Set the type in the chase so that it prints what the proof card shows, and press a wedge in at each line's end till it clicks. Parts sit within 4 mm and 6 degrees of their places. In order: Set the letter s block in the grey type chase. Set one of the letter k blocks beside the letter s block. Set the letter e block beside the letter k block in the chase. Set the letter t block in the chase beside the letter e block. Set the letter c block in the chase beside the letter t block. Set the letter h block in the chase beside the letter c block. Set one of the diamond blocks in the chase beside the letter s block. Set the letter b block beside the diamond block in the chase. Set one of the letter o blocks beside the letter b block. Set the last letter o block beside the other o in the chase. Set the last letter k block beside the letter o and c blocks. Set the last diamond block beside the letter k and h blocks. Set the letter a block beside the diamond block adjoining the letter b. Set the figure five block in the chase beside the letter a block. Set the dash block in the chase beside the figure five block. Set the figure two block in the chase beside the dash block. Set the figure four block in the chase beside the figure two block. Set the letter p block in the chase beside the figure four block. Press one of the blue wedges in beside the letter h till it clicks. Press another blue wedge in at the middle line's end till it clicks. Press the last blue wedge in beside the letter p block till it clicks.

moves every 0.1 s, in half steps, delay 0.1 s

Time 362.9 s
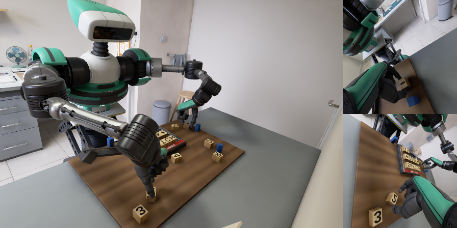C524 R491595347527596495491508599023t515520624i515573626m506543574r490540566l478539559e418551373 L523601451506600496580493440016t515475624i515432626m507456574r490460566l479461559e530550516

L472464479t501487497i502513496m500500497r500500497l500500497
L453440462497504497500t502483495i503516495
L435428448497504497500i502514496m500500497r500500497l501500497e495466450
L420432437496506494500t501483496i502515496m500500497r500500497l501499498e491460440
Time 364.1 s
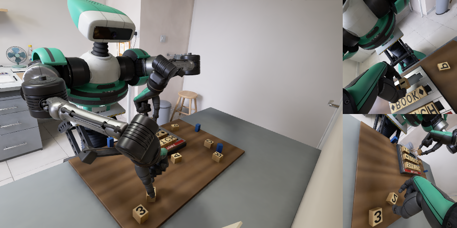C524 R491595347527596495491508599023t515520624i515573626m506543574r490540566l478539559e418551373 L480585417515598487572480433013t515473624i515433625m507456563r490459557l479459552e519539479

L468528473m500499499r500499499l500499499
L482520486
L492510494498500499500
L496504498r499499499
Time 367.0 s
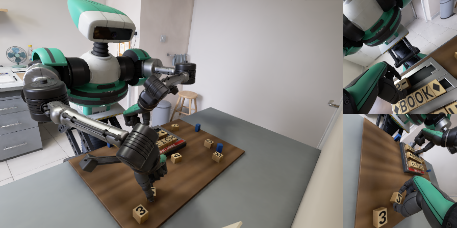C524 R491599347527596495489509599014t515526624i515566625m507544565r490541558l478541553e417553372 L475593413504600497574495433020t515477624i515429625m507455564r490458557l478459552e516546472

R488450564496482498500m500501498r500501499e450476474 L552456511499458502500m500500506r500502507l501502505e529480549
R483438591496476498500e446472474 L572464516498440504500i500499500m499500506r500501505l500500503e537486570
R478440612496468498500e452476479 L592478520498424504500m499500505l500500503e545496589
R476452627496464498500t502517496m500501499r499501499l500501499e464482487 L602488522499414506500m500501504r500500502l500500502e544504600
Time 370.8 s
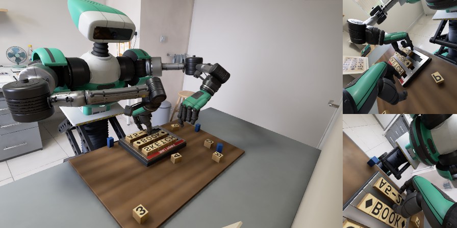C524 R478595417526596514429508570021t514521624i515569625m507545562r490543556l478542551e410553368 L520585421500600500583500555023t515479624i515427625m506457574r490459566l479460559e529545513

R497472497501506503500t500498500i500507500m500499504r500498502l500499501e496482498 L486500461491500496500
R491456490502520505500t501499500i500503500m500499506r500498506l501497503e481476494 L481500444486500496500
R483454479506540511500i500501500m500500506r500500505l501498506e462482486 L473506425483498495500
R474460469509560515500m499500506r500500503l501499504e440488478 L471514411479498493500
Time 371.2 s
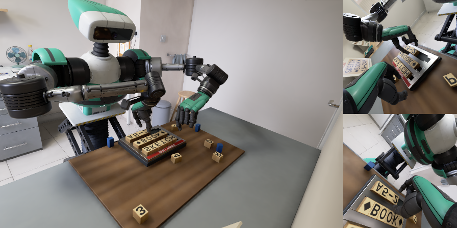C524 R477588415524596513439505579024t515520624i515574626m507544568r490541561l478540554e406549367 L516585410503600491583503555023t515479624i515427625m506457574r490459566l479460559e529544507

R468478458511576520500m499500505r500500502l500500502e420496474 L470530413479498493500
R465484450510588522500m500499505r500500502l500500502e399496476 L473538421479500493500
R463492449509596524500m500500502r500500502e392500482 L479540439483500495500
R462496451508600523500m500500502r500500502e387496490 L484538456486500496500
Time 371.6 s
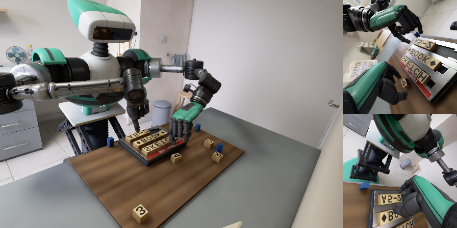C524 R469584405516598508494493600024t515520624i515574626m506544574r490541563l478540557e387548363 L511592393507597479583506555023t515479624i515427625m506457574r490459566l479460559e528548497

R461500448504600521500r500500502l501500502e385496499 L491528475
R462496447501600518500e388490508 L497514486494500499500
R464498452499594517500r500500501e400492514 L498508495
R470498459499582513500r500499501e419492517 L498502499
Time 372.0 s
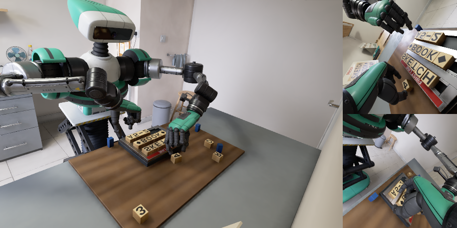C524 R461584395506600503560494580024t515520624i515574626m506544574r490541565l479540559e365547364 L510596389507596474583508555023t515479624i515427625m506457574r490459566l479460559e527550495

R475498467498564510500
R482498477497546507500
R489498484498530506500
R495500491499516502500
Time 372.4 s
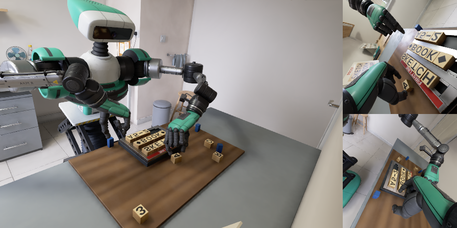C524 R457584390501600500584499554024t515520624i515574626m506544574r490540566l479540559e356546366 L510596389507596474583508555023t515479624i515427625m506457574r490459566l479460559e527550495

R497500497499506502500
hold
hold
L502508501501498498500
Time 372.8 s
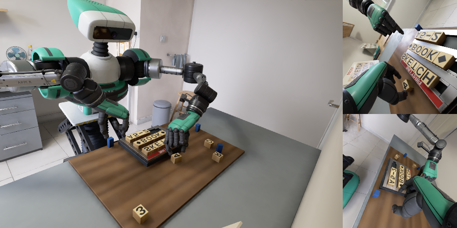C524 R457584389500600500586500551024t515520624i515574626m506544574r490540566l479540559e355546366 L510596389507596474583508555023t515479624i515427625m506457574r490459566l479460559e527550495

L502516501501496498500
L499520502
L499518502t500498500i500502500
L500514500t500496500i500504500
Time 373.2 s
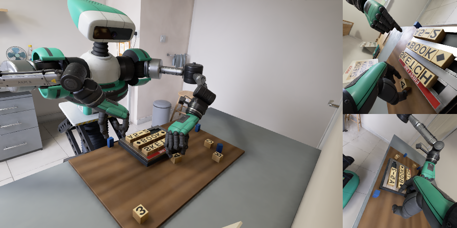C524 R457584389500600500586500551024t515520624i515574626m506544574r490540566l479540559e355546366 L510600390509596475582507556022t515479624i515427625m506457574r490459566l479460559e527552496

L500508500
Lt500497500i500504500
Lt500497500i500504500
L500500500
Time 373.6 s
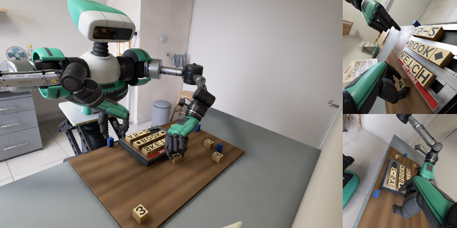C524 R457584389500600500586500551024t515520624i515574626m506544574r490540566l479540559e355546366 L510601390509596475582507556016t515475624i515432625m506457574r490459566l479460559e527552496

L499498502500498500500t499500500i500499500
L494482508501486503500t500496499i501505499
L485462520501472503500t501489497i502512497m500500497r500500497l500500498
L473438532503450503500t501484496i502517496e504434552
L461428544503434503500m500500497r500500497l501500497e496410559
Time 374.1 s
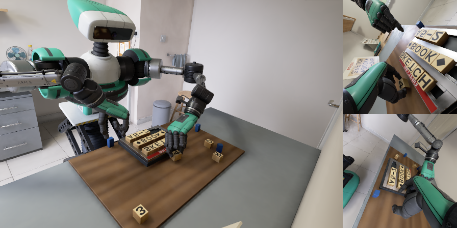C524 R457584389500600500586500551024t515520624i515574626m506544574r490540566l479540559e355546366 L508596392511597477574508567014t515473624i516433625m506456572r490459564l479460558e528546502

Re500498500 L458436547502426505500t501484496m500500497r500500497e487406560
L458454547500426504500m500500497l501499498
L461472546501426503500m500500497r500500497l500500498
L461482546498424499500i502515495m500500497l500500498e486456513
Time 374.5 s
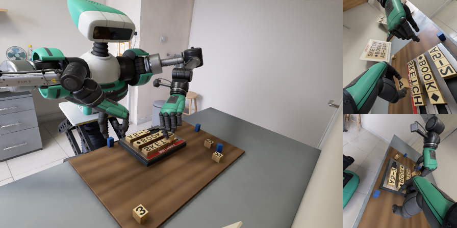C524 R457584389500600500586500551024t515520624i515574626m506544574r490540566l479540559e355546366 L500585402518597485532509594013t515473624i515434625m506456568r490460561l479460555e525529512

L460490548496420498500m500500497r500499497l500500498e484462491
L454494550493414497500e476454464
L450496555492408494500m500500497r500499498l500499498e463442434
L454508552491412492500e457450412
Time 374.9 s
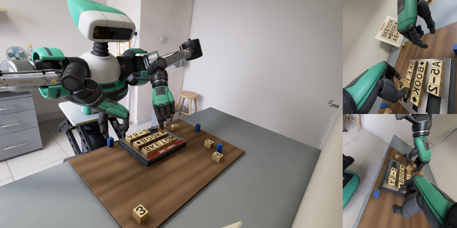C524 R457584389500600500586500551024t515520624i515574626m506544574r490540566l479540559e355546366 L492583412525597494477512597013t515473624i515434625m506456565r490459558l479460553e521520507

L461520546491422490500t502484496m500499498r500499498e455460402
L470528535493440491500e458474410
L478528525497458492500
L487524516500474496500
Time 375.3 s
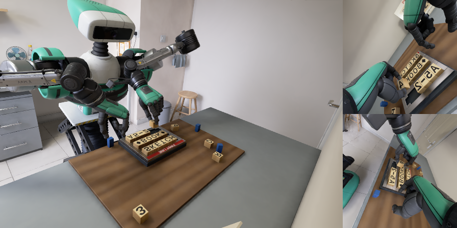C524 R457584389500600500586500551024t515520624i515574626m506544574r490540566l479540559e355546366 L485587421532595501436521574014t515473624i515434625m506455563r490458556l478459551e513514490

L492514508
L497506503500494500500
hold
hold
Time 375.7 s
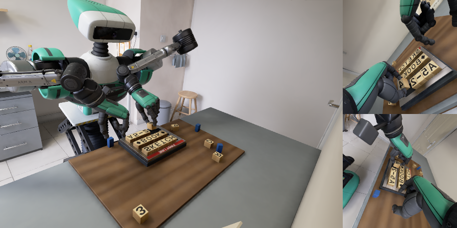C524 R457584389500600500586500551024t515520624i515574626m506544574r490540566l479540559e355546366 L484589423533594504429522567014t515473624i515434625m506455563r490458556l478459551e512515487

L500510500504498500500
L500520500506494501500
L501526498
L499520497
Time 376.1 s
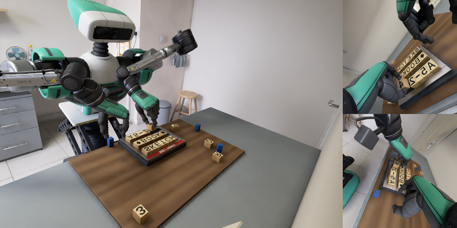C524 R457584389500600500586500551024t515520624i515574626m506544574r490540566l479540559e355546366 L484592423532594507428520566014t515473624i515434625m506455563r490458556l478459551e511516484

L495514502
L492508508501500503500
L495506502504500506500
L500506496509500510500
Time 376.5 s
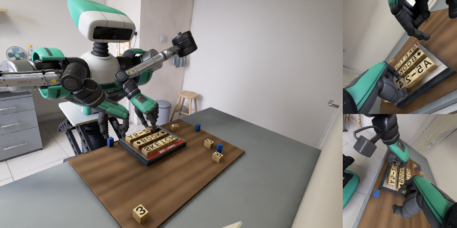C524 R457584389500600500586500551024t515520624i515574626m506544574r490540566l479540559e355546366 L483595423531595508427519566013t515473624i515433625m506455563r490458556l478459551e511517483

L501510492513500514500
L504508491513500514500t501489497i502512497r500499500l500499500
L502504494509500510500t500496499i500504499l500499500
Lt501500500i500499500r500501500l500501500
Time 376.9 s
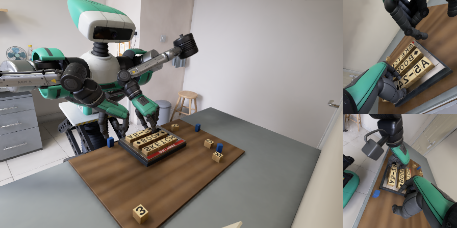C524 R457584389500600500586500551024t515520624i515574626m506544574r490540566l479540559e355546366 L483596422523596516426506567014t515473624i516433625m506455563r490457556l478458551e513520484

Lt501501500i500498500r500501500l500501500
Lt501502500i500498500
hold
hold
L499500502t501502500
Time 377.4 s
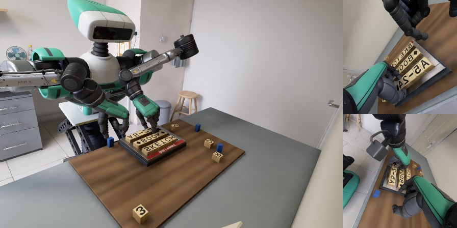C524 R457584389500600500586500551024t515520624i515574626m506544574r490540566l479540559e355546366 L483596422522596517426505567017t514474624i515430625m506455563r490458556l478459551e514520484

L499494502i500501500
L499484502
L513472506500498500500t500501501i500500501m500501512r500501510l501502508e501484522
L538466514498494499500t500494499i501506499m500501510r500501509l501502507
R506500507 L571468526496488500500t500499501i500501500m500500509r500501508l501501507
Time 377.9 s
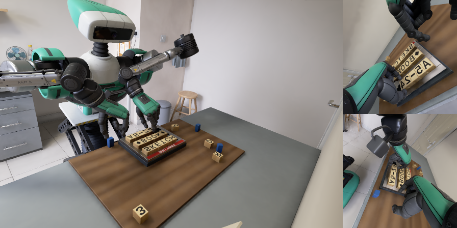C524 R457584389500600500586500551024t515520624i515574626m506544574r490540566l479540559e355546366 L485593423522596517425505566017t515476624i515430626m506457569r490460562l478461556e514518489

R518500519501502498500 L605480539492482503500t500497500i500505499r500500502l500500502
R536500537 L630490543489478504500t500502501i500498501e540524615
R552498555501502498500 L641496541489474504500i500499500e531530611
R563498571501502498500 L637496531489472504500e521532592
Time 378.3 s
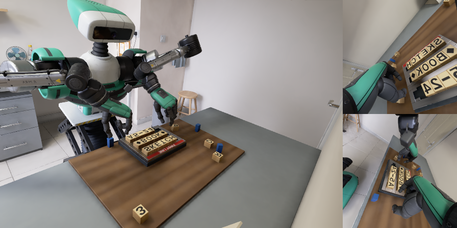C524 R462584394501600501586499551024t515520624i515574626m506544574r490540566l479540559e362544365 L506589430517598514417507556014t515474624i516433625m506456574r490460566l478461559e522522510

R573500579502502496500 L629498519489470504500e515532565
R578498586502504496500 L616498504489470504500e509524534
R580498587502504494500 L606498491489470504500e506516511
R580500587 L592498479489472504500e505510489
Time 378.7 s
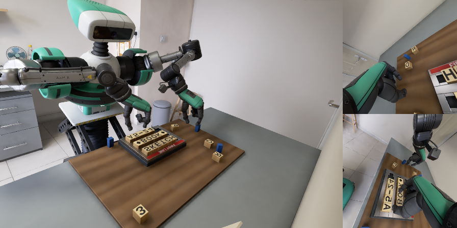C524 R477584410502600501587497549024t515520624i515574626m506544574r490540566l479540559e381539363 L531589433511599509407507537015t515475625i516432625m506456574r490460566l478461559e525527519

R580500587501504494500 L579498464491472505500e503504467
R581504589501504494500 L565498450491472507500e502504444
R579514589502504494500 L553500438491470507500e498500429
R576526581 L539502430491472505500
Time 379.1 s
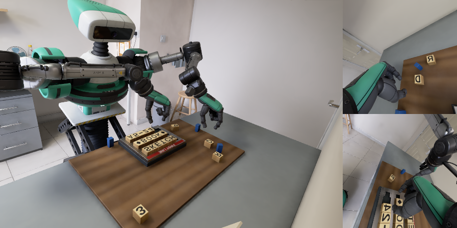C524 R493585428505600502588495547024t515520624i515574626m506544574r490540566l479540559e403534369 L547589425504600505402504518015t515475625i516432625m506456574r490460566l478461559e525528510

R568536570502502496500 L526508429493476506500
R552540555502502496500 L513516438494482504500
R537536540 L505518452495486502500
R522526525502502496500 L500514470497492501500
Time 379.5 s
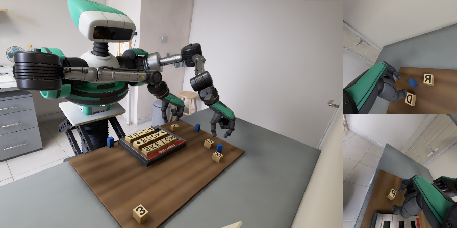C524 R506592441506600503589493546024t515520624i515574626m506544574r490540566l479540559e418536376 L552592412500600501400500502015t515475625i516432625m506456574r490460566l478461559e523530495

R512516512e515498511 L499506482497496501500
R505508504e503494503 L499502493498498499500
Re500500500
hold
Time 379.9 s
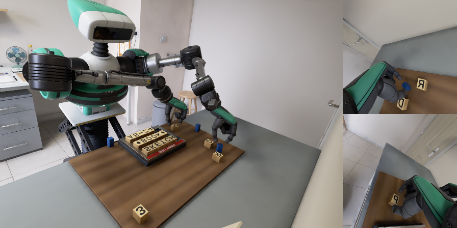C524 R509595443507600504589492545024t515520624i515574626m506544574r490540566l479540559e420537377 L552593408500600500400500498015t515475625i516432625m506456574r490460566l478461559e523531493

hold
hold
R499508502498502499500
R499514502498504499500
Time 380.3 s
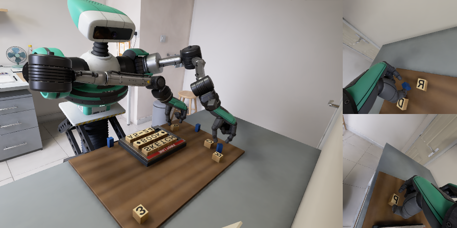C524 R509596443508600503589492545024t515520624i515574626m506544574r490540566l479540559e420537377 L552593408500600500400500499015t515475625i516432625m506456574r490460566l478461559e523531493

R499518502
R500518500t500503500i500496500
R500514500t500505500i500494500
R500510500t500505500i500494500
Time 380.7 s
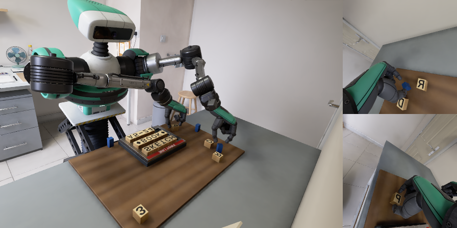C524 R509599444508600503590492544020t515523624i515571626m506544574r490540566l479540559e421538377 L552593408500600500400500499015t515475625i516432625m506456574r490460566l478461559e523531493

Rt500505500i500494500
Rt500504500i500494500
Rt500502499i500496499
R498498499500502500500t500508498i501490497m500500498r500500498l500500499
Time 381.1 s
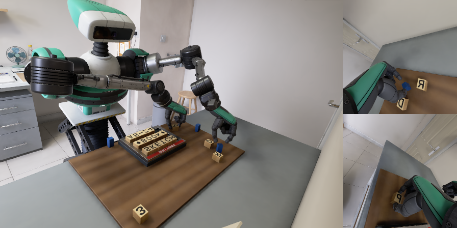C524 R509600444508600503590492544016t515525625i515567626m506544574r490540566l479540559e421538377 L552593408500600500400500499015t515475625i516432625m506456574r490460566l478461559e523531493

R493488495500512500500t501515496i502485495m500500497r500500497l500500497
R485476489498524499500t501518495i502484495m500500497
R473460482497542497500t502519495m500500497r500500497l501501498
R464452473495558496500i503484495m500500497r500500497l501501498e472446503
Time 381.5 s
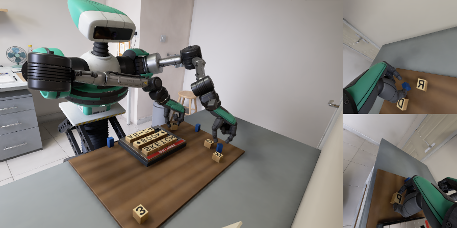C524 R506596441509600501595491529014t515526624i515565625m506544571r490540563l479540556e418534376 L552593408500600500400500499015t515475625i516432625m506456574r490460566l478461559e523531493

R455456468496572494500i503484495m500500497l501501498e475444507
R450468463497578492500m500500497r500500497l500500498
R449482463496582489500
R451490462496582489500m500500497r500501497l500500498e510470522
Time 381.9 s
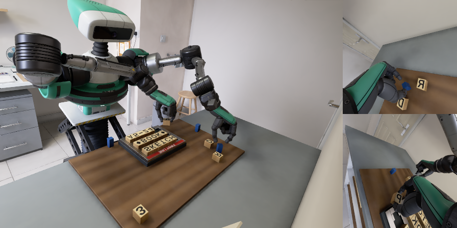C524 R497589434513599494596486478014t515526624i516565625m506544567r490540559l479540554e414525378 L552593408500600500400500499015t515475625i516432625m506456574r490460566l478461559e523531493

R458496467498574490500e518474525
R464498472498562490500m500500497r500501498l500501498e520482524
R472498479497546492500
R478502486498532495500
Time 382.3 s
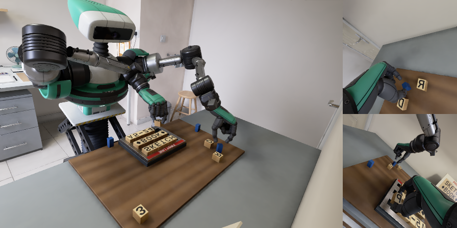C524 R489588428517598487576479439014t515526624i516565625m506544564r490541557l478541552e417522382 L552593408500600500400500499015t515475625i516432625m506456574r490460566l478461559e523531493

R488502493499518497500m500501498r500501499
R495500496500508500500
hold
R498500499499502502500
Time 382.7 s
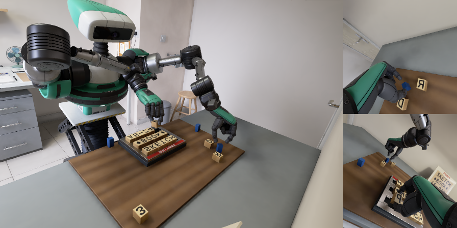C524 R488588427517597485571478433014t515526624i516565625m506545562r490542556l478541551e418522382 L552593408500600500400500499015t515475625i516432625m506456574r490460566l478461559e523531493

hold
R499500502
hold
R500504500497500501500 L500502500500498500500
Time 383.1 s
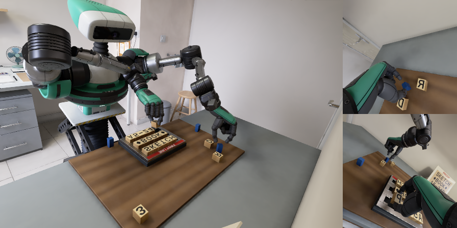C524 R488588427516598485570478433014t515526624i516565625m506545562r490542556l478541551e419522383 L552593408500600500400500499015t515475625i516432625m506456574r490460566l478461559e523531493

R502514501495502502500 L498506499500492500500
R500518500496504505500 L498512499500490500500
R497516497 L498516499500492500500
R496512494 L500518500
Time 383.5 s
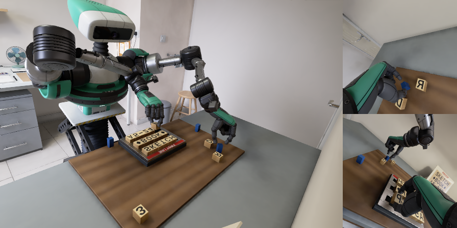C524 R488591427513597482570478432014t515526624i516565625m506545562r490542556l478541551e421522384 L552595408500600500400500493015t515475625i516432625m506456574r490460566l478461559e522532491

R497512497 L499518502500498500500
R497510501 L499516502t500494500i500503501
R493508506 L500512500
R493506506501500503500 L500506500t500494500i500505500
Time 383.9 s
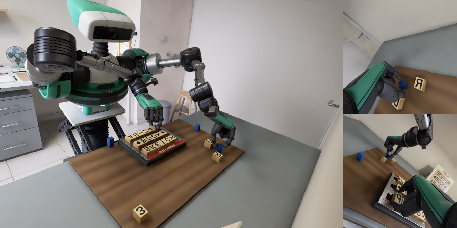C524 R487594426513597482570478432014t515526624i516565625m506545562r490542556l478541551e422523384 L552599408500600500400500492010t515471625i516434626m506456574r490460566l478461559e523534491

R497506501506500507500 Lt500495500i500507500
R503508497510500511500e493506491 Lt500495500i500507500
R507510494513500514500t503516496r500501499e492510488 Lt500499499i500502499
R506508496512500512500t501508498i501491498r500501500e493508491 Lt500492497i501507497m500500499r500500499
